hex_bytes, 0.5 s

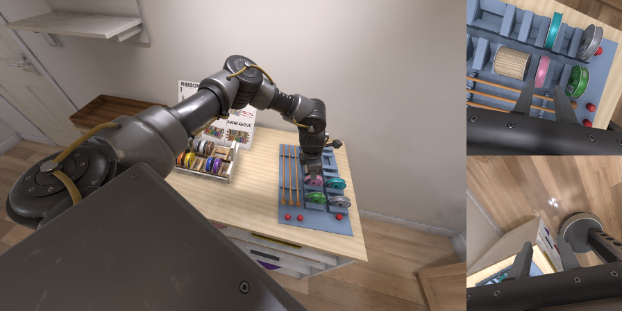R 572 394 -40, 0 100 0, -49 0 -87, 40. L 320 587 401, 32 94 -4, -12 -1 -99, 32. Base. Head 40 50. Camera 707, 0 77 64, 100 0 0

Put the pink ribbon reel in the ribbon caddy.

800800800800800800A298AC7C38467DF81788DB62800800800800800
